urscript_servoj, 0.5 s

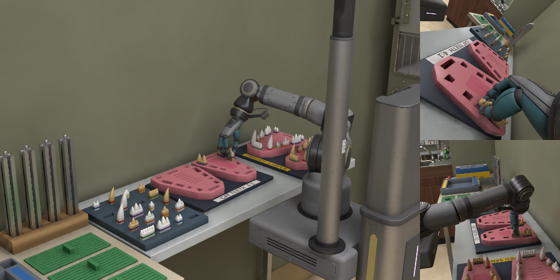R joints 67 89 99 83 -58 85 -66, 493 -77 860, -2 -3 -100, 13 99 -3, 9, tips 13 26 104, 18 47 106, 3 48 105. Torso joints 475. Base. Camera -822 1307 1605, 67 -66 -34, -70 -71 0
servoj([1.1769, 1.5590, 1.7211, 1.4486, -1.0123, 1.4849, -1.1454])
rq_move(226)
set_thumb([0.013, 0.026, 0.104])
set_index([0.018, 0.047, 0.106])
set_middle([0.003, 0.048, 0.105])
set_torso([0.475])
set_base([0.000, 0.000, 0.0000])

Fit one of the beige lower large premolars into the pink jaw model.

servoj([1.1818, 1.5727, 1.7026, 1.4567, -1.0224, 1.4669, -1.1551])
rq_move(255)
set_thumb([0.014, 0.034, 0.102])
set_index([0.017, 0.042, 0.104])
set_middle([0.003, 0.046, 0.104])
set_base([0.000, 0.000, -0.0001])
